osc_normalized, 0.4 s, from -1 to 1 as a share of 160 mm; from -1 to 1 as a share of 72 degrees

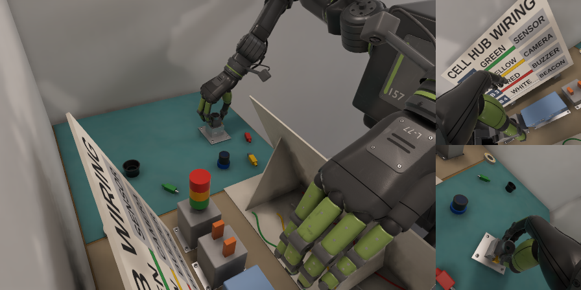R 330 -397 61, 0 -3 -100, 100 -2 0, 24, tips 15 27 124, 24 65 125, 6 65 125, -10 42 56, -22 41 51. L 518 149 323, 0 0 -100, -100 0 0, 96, tips 15 12 123, 21 -106 124, 4 -106 125, -13 -107 122, -28 -104 102. Base. Camera 729 247 588, -42 -65 -64, -86 50 6

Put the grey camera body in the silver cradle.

[0.000, 0.002, -0.004, 0.000, 0.000, 0.000, 0.35, -0.014, -0.169, 0.044, 0.008, 0.088, 0.021, 0.005, 0.090, 0.025, 0.000, 0.000, 0.000, 0.000, 0.000, 0.000, 0.002, 0.000, -0.001, 0.000, 0.000, 0.000, -1.00, 0.000, 0.000, 0.000, 0.000, 0.000, 0.000, 0.000, 0.000, 0.000, 0.000, 0.000, 0.000, 0.000, 0.000, 0.000, 0.000, 0.000, 0.000]
